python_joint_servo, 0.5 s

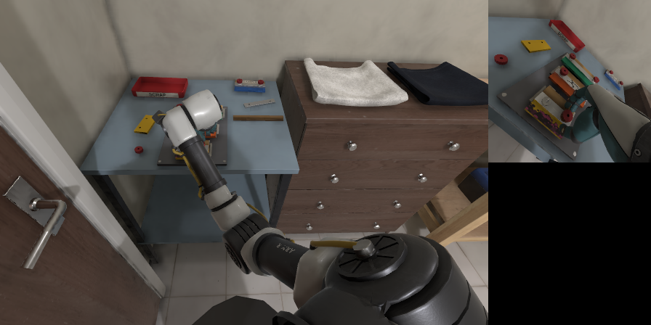R joints 36 5 95 -11 -93 23, 578 -307 56, 0 1 -100, 88 -47 0, 33, tips 15 23 124, 24 71 125, 6 71 124, -10 41 59, -21 40 54. Torso joints 307. Base. Head -39 44. Camera 86 -55 556, 51 -45 -73, -63 -77 4
arm.servo_j([0.620, 0.092, 1.658, -0.189, -1.626, 0.398])
arm.gripper.move(0.033)
arm.move_thumb(0.015, 0.023, 0.124)
arm.move_index(0.024, 0.071, 0.125)
arm.move_middle(0.006, 0.071, 0.124)
arm.move_ring(-0.010, 0.041, 0.059)
arm.move_little(-0.021, 0.040, 0.054)
torso.move(0.307)
base.move(0.000, 0.000, 0.000)
head.move(-0.688, 0.771)

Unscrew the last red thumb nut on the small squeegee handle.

arm.servo_j([0.862, -0.059, 1.134, -0.735, -1.896, 1.399])
arm.gripper.move(0.020)
arm.move_thumb(0.015, 0.029, 0.123)
arm.move_index(0.024, 0.066, 0.125)
arm.move_middle(0.006, 0.066, 0.125)
arm.move_ring(-0.010, 0.040, 0.065)
arm.move_little(-0.021, 0.039, 0.059)
head.move(-0.686, 0.772)
